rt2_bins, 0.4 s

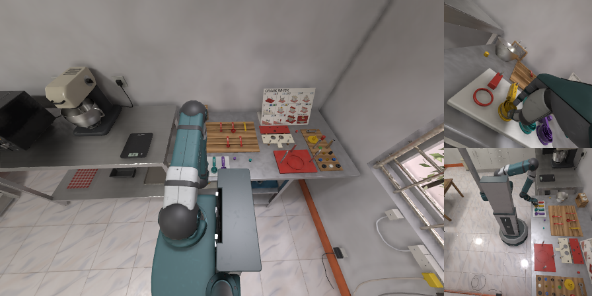R 55 -379 52, 1 -24 -97, -8 -97 24, 4, tips 15 33 125, 15 61 125, 7 43 73. Base. Head -90 53. Camera -60 99 922, 0 -60 -80, -100 0 0

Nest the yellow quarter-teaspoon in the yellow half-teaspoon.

0 128 128 147 128 128 128 244 128 128 128 128 127 128 128 128 128 128 128 128 128 128
